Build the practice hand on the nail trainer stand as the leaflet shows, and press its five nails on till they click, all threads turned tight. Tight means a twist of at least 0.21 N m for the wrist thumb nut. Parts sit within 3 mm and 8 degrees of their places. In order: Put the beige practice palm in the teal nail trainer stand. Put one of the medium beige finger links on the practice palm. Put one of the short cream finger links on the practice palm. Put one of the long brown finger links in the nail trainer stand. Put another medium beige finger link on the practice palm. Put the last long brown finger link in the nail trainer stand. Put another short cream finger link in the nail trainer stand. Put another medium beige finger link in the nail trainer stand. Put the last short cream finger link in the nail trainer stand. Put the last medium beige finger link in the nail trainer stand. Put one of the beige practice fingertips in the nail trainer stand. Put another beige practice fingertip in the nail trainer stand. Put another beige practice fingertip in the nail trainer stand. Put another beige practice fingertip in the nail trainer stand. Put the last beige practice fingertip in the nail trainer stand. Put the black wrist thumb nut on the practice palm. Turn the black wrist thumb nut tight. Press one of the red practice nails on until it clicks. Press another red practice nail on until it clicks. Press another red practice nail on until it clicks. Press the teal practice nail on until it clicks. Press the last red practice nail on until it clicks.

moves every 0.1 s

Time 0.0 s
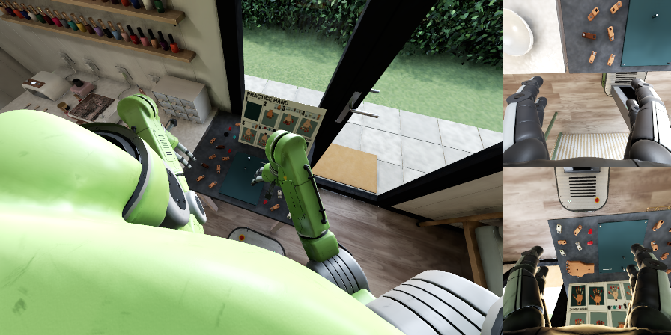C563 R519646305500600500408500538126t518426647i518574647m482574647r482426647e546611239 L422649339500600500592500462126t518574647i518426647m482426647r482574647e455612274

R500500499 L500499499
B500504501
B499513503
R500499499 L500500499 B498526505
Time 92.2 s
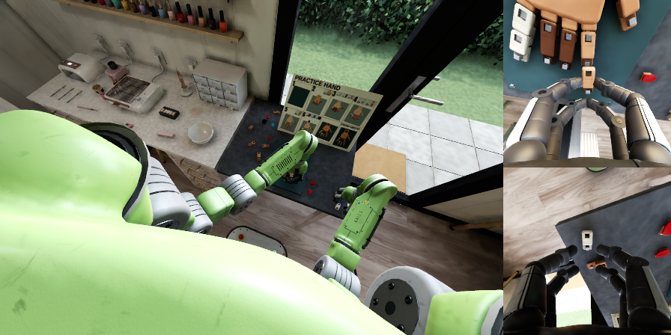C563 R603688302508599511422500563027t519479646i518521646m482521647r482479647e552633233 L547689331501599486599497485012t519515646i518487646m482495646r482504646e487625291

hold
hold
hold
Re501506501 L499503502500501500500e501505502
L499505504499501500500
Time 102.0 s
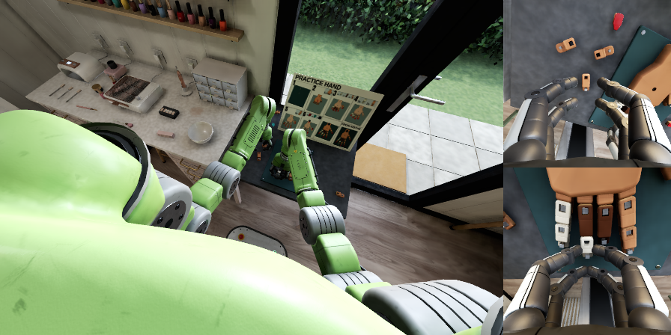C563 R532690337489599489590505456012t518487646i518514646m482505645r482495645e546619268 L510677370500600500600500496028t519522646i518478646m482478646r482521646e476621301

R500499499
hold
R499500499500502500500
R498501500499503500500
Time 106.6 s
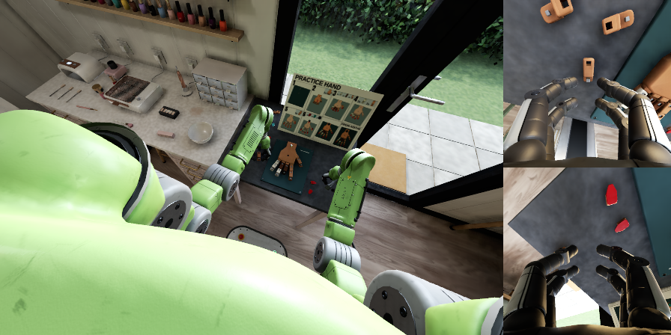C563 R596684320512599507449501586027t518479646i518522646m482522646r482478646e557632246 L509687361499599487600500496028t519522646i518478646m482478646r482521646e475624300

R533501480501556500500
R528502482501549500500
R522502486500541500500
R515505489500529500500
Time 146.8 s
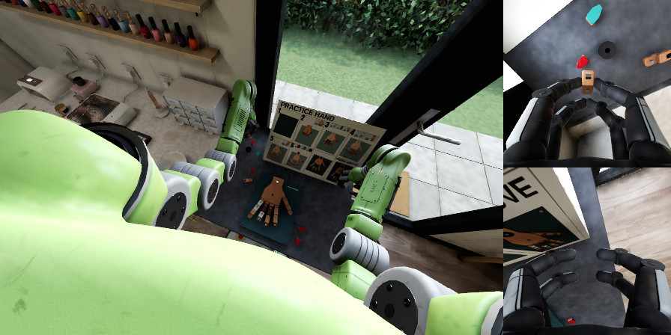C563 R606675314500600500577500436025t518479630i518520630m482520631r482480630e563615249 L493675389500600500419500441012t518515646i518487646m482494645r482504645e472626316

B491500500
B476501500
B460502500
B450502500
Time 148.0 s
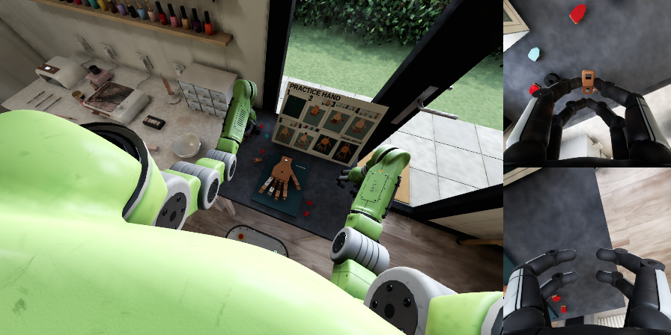C564 R605676314500600500577500436025t518479630i518520630m482520631r482480630e563615249 L493675389500600500419500441012t518515646i518487646m482494645r482504645e472626315

hold
hold
hold
hold
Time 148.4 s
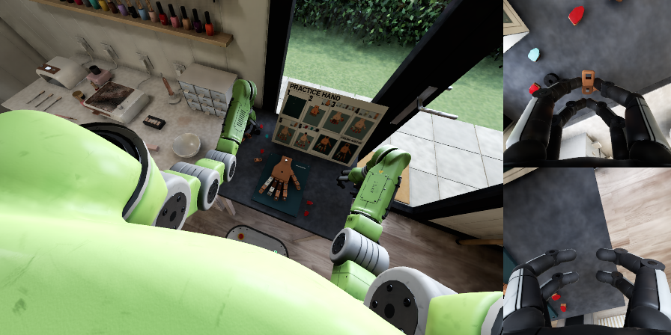C563 R606675314501600500577500436025t518479630i518520630m482520631r482480630e563615250 L493674390501600500419501441012t518515646i518487646m482494645r482504645e472626317

hold
hold
L504499492500510500500
L510498483500522500500
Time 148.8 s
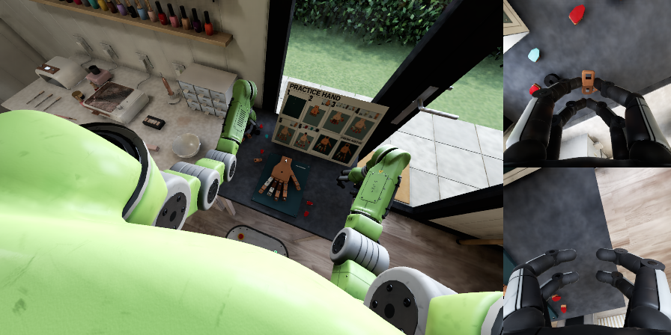C564 R606676314500600500577500436025t518479630i518520630m482520631r482480630e563615249 L493675388500600500416500445012t518515646i518487646m482494645r482504645e472626315

L516498475500533501500
L521498470500541501500
L525499464500548501500
L527499459499553501500
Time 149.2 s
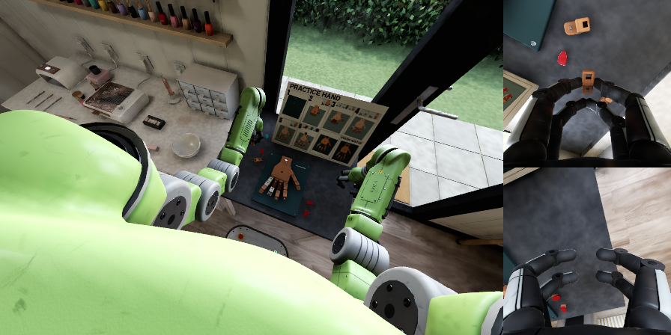C563 R606675314500600500577500436025t518479630i518520630m482520631r482480630e563615250 L502674377499600500400499497012t518515646i518487646m482494645r482504645e474631307

L527499456499555501500
L527499454500556501500
L526499452500556501500
L525498451500556501500
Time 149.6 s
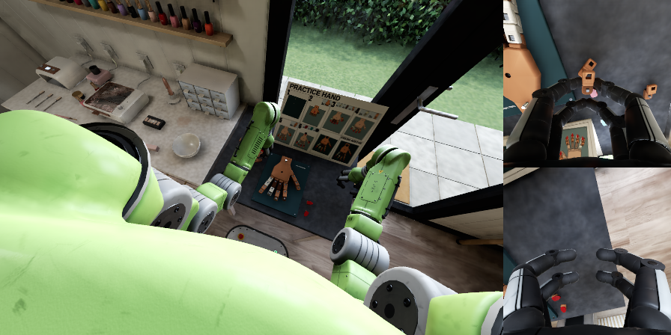C563 R606675314500600500577500436025t518479630i518520630m482520631r482480630e563615250 L513674359498600502428497569012t518515646i518487646m482494645r482504645e475635295

L523499451500556501500
L522499450500556500500
L520499449500555500500
L518499449500555500500
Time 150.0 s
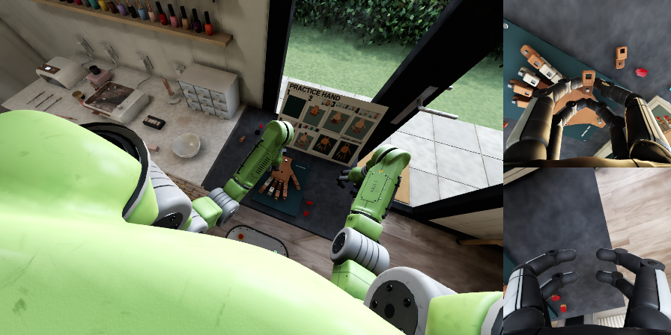C563 R606675314500600500577500436025t518479630i518520630m482520631r482480630e563615250 L522673338499600504499496600012t518515646i518487646m482494645r482504645e473636282

L516499450500556500500
L515499451500556499500
L514499451500556499500
L512499452500555499500
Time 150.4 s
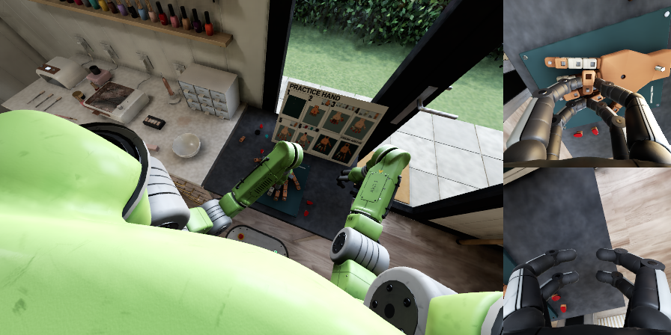C563 R606675314500600500577500436025t518479630i518520630m482520631r482480630e563615250 L529673318503600505571495571012t518515646i518487646m482494645r482504645e467636273

L511499455500554499500
L510500459500551499500
L508503465499545499500
L506506472499537499500i500530484
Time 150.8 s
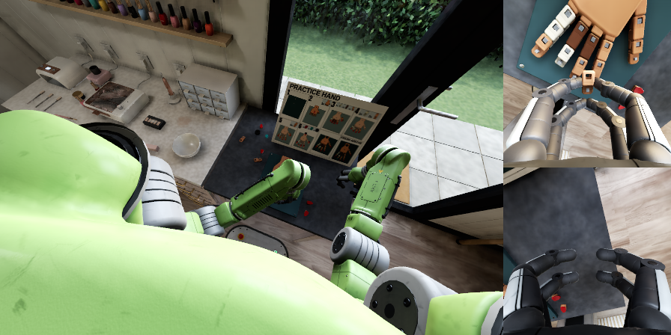C563 R606675315500600500577500436025t518479630i518520630m482520631r482480630e563615250 L533673301506600502600494506012t518515646i518487646m482494645r482504645e463635269

L504511482499523499500
L502514491499511499500
L500510497
L499504500500501500500
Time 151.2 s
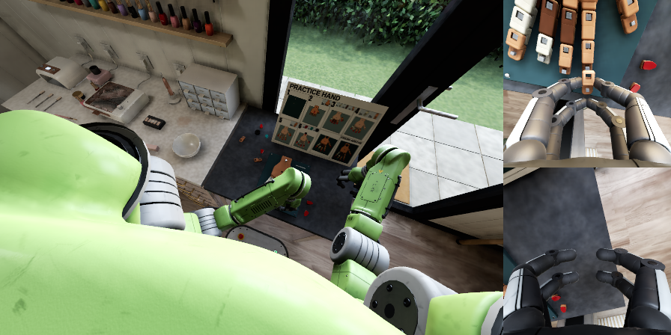C563 R606675315500600500577500436025t518479630i518520630m482520631r482480630e563615250 L534678296507600499598493484012t518514646i518487646m482494645r482504645e462636268

L499500500
hold
hold
L500503500
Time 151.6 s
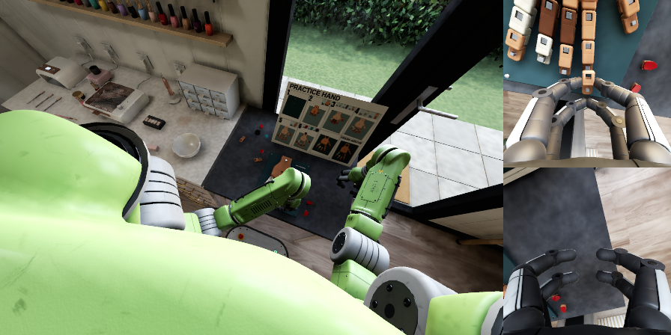C563 R606675315500600500577500436025t518479630i518520630m482520631r482480630e563615250 L534678296506600499598494484012t518514646i518487646m482494645r482504645e462636268

L500507501500499501500
L499507501
L499505500
L499503500
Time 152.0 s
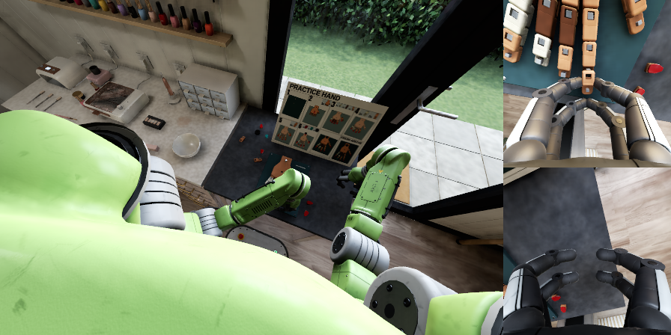C563 R606675315500600500577500436025t519479630i518520630m482520631r482480630e563615250 L534681297505600499599495485012t518514646i518487646m482494645r482504645e462636268

L499502500
L499502501
L500501502
L501501501
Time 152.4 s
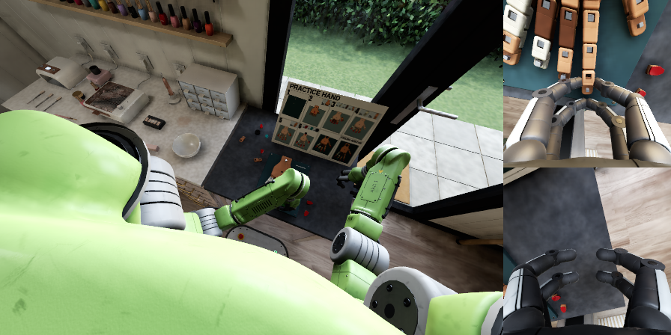C563 R606675315500600500577500436025t518479630i518520630m482520631r482480630e563615250 L535682298505600499599495485012t518514646i518487646m482494645r482504645e462637268

hold
L500501499
L499501499
hold
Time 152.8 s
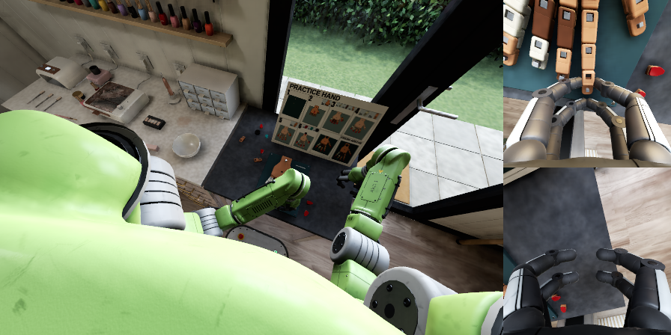C563 R606675315500600500577500436025t518479630i518520630m482520631r482480630e563615250 L535683297505600499599495485012t518514646i518487646m482494645r482504645e462637268

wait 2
L499500500
L499501499501500500500t500483492i500523489m500522487r500478487
L499501499t500494498i500508498m500508497r500492497
Lt500501500i500499500m500499500r500501500
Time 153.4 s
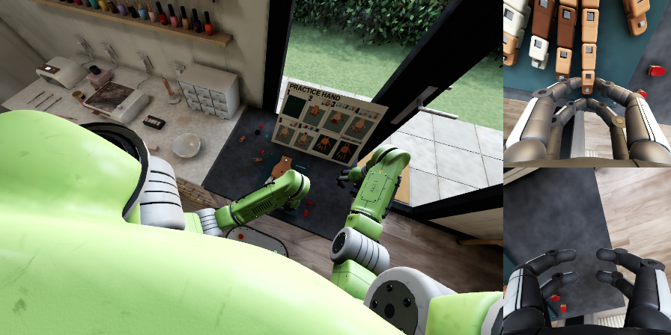C563 R606675315500600500577500436025t518479630i518520630m482520631r482480630e563615250 L535683297505600500599495484014t518515646i518486647m482494646r482505646e462637268

Lt500501500m500499500
Lt500502499i500499499m500499499r500501499
Lt500502499i500499499m500498499r500502499
Lt500504500i500496500m500494500r500506500
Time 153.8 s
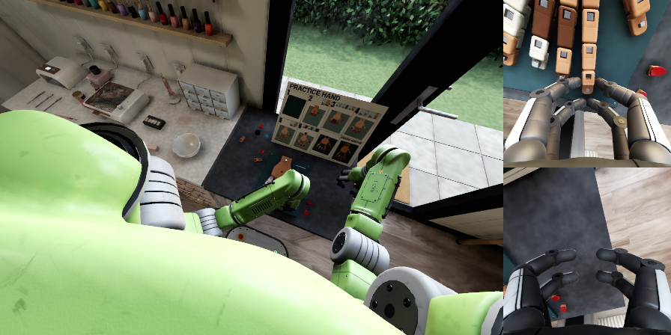C563 R606675315500600500577500436025t518479630i518520630m482520631r482480630e563615250 L535683297505600500599495485018t518518645i518484646m482491645r482507645e462637268

Lt500505501m500490501r500511501
Lt500503501i500498500r500510501
Lt500500501m500494501r500507501
L499498500t500498500
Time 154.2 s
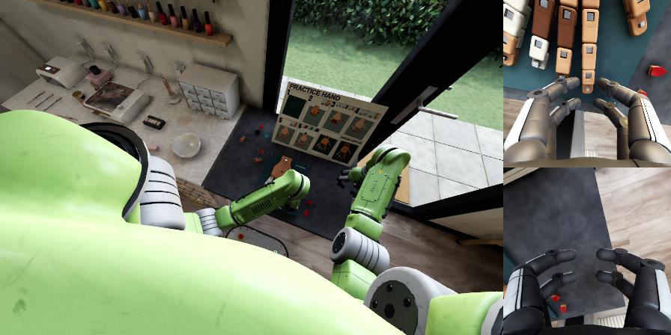C563 R606675315500600500577500436025t518479630i518520630m482520631r482480630e563615250 L535683297505600500599495485024t518521647i518481646m482482646r482518646e462637268

L499496500
L499494499r500501500
L500495499
hold
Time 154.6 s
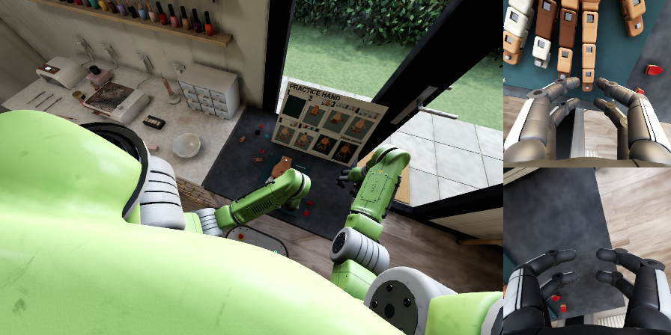C563 R606675315500600500577500436025t518479630i518520630m482520631r482480630e563615250 L535681297505600500599495484023t518520646i518481646m482481647r482519646e462637268

hold
hold
L498489502500498500500
L495480507500493500500
L490480521499480500500
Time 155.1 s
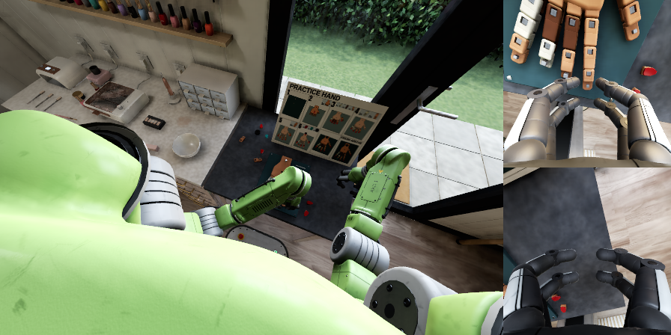C563 R606675315500600500577500436025t518479630i518520630m482520631r482480630e563615250 L534677299506600500599495489023t518520646i518481646m482481647r482519646e463636269

L485488535498467501500t500502500i500497500m500497500r500503500
L480494548497457501500
L477498555497451501500r500502500
L475500559498448500500
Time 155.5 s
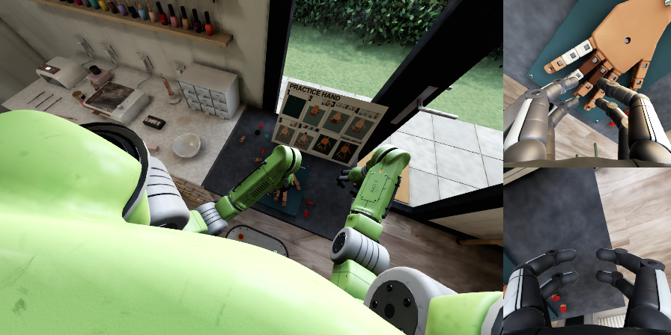C563 R606675315500600500577500436025t518479630i518520630m482520631r482480630e563615250 L527674317505600499590496543027t518521646i518479646m482479647r482521647e466635273

L473501560498447500500
L472501561498447499500
L471501562499447499500
L470500563499448498500
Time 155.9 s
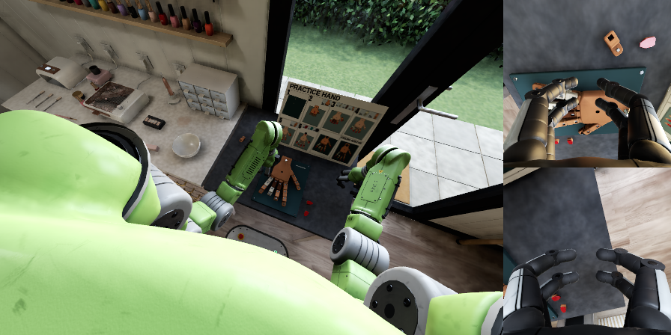C563 R606675314500600500577500436025t518479630i518520630m482520631r482480630e563615250 L516675342507600499536498593027t518522646i518478646m482478647r482521647e469636282

L468500563500448498500
L466500563500447498500
L466501563501447498500
L466500561501449498500
